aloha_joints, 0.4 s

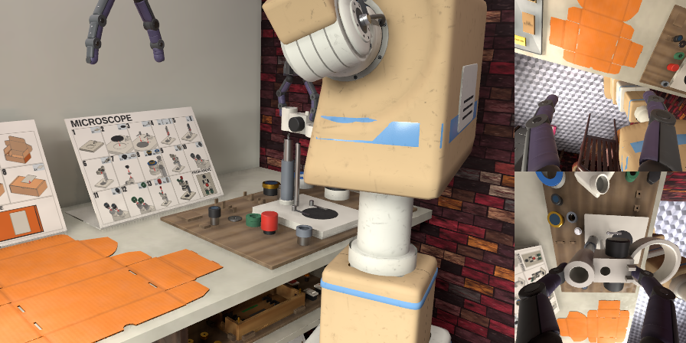R joints 138 44 -125 122 -74 28 0, 329 -314 282, -1 0 -100, -95 32 1, 90, tips 0 -54 146, 0 52 147. L joints 159 24 -135 98 -78 57 -126, 350 289 439, 0 0 -100, 0 -100 0, 126, tips 0 75 146, 0 -74 147. Torso joints 532. Base. Camera -218 904 452, 47 -85 -24, -88 -48 1
[2.775, 0.423, -2.365, 1.705, -1.365, 0.994, -2.204, 1.00, 0.000, 0.075, 0.146, 0.000, -0.074, 0.147, 2.406, 0.774, -2.177, 2.132, -1.288, 0.483, 0.005, 0.71, 0.000, -0.054, 0.146, 0.000, 0.052, 0.147, 0.532, 0.000, 0.000, 0.000]

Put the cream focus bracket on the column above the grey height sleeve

[2.775, 0.424, -2.364, 1.705, -1.365, 0.993, -2.203, 1.00, 0.000, 0.075, 0.146, 0.000, -0.074, 0.147, 2.383, 0.769, -2.179, 2.122, -1.279, 0.481, 0.003, 0.59, 0.000, -0.024, 0.143, 0.000, 0.006, 0.138, 0.532, 0.000, 0.000, 0.000]
